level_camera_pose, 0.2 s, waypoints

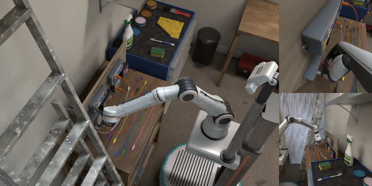R -164 1664 1030, -47 87 -14, 36 34 87, 0, tips 25 53 155, 26 78 158, 9 63 90, -15 61 80, -31 59 72. Base. Camera 1737, 4 79 61, 100 -5 0
R459916508453587486536534587000t500500500i500500500m500500500r500500500l500500500 B500500500

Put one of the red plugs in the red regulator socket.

R459916508454588486538534586000t505530481i507473481l501500500
